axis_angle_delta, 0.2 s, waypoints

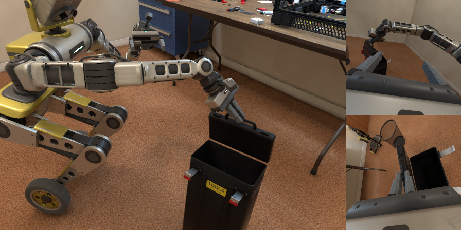R 720 -162 642, 67 -5 -74, -44 -83 -34, 10. L 362 92 763, 34 -94 -7, -94 -34 4, 110. Camera 604 -878 1119, -12 82 -56, 99 15 1

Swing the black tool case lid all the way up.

right position: 0.0 0.0 0.0; gripper: 5.0
left position: 0.0 0.0 0.0
